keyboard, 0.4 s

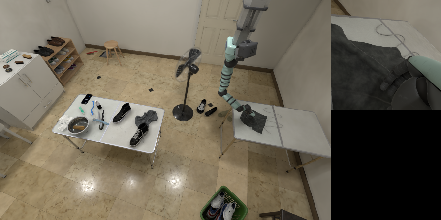R 988 1501 1030, 0 100 0, 99 0 13, 38, tips 15 20 124, 23 73 125, 5 73 125, -11 40 66, -27 38 59. Base. Camera 1563, 1 80 60, 100 -1 0

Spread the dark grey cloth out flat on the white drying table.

> d1 f43 s1
